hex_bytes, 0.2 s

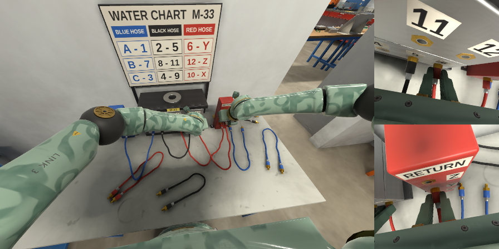R 193 472 460, -7 84 54, 99 0 12, 14. L 54 522 443, 14 81 57, 96 -25 12, 14. Base. Camera 580, 0 74 67, 100 0 0

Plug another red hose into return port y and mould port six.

7C08067DB8037E3802C297A07F17CB8117BF7FBBBC8107FE802
